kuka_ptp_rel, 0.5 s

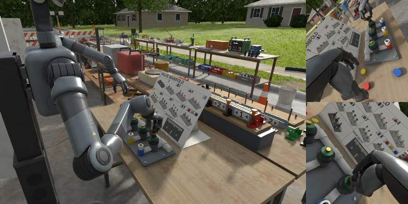R joints -4 48 -31 134 18 -67 33, 445 -170 134, -1 0 -100, 94 33 -1, 19, tips 17 30 123, 25 64 125, 6 66 124, -13 41 59. L joints 53 102 -71 123 121 -37 -48, 463 298 205, 0 0 -100, -45 89 0, 69, tips 17 -4 124, 27 -89 125, 6 -90 125, -13 -40 66. Torso joints 768. Base. Camera -14 -903 665, 49 78 -39, 85 -53 0

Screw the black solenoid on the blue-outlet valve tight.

R: PTP_REL {A1 0.65, A2 -10.93, A3 -4.61, A4 -2.53, A5 -19.66, A6 -14.81, A7 20.61}
R: GRIP(4.1)
R: SET_thumb({thumb_x 0.1, thumb_y 3.9, thumb_z -1.0})
R: SET_index({index_x 0.0, index_y -1.2, index_z 0.1})
R: SET_middle({middle_x 0.0, middle_y -1.2, middle_z -0.8})
L: PTP_REL {A1 0.01, A2 0.02, A3 0.00, A4 0.08, A5 -0.08, A6 0.03, A7 0.10}
L: GRIP(68.8)
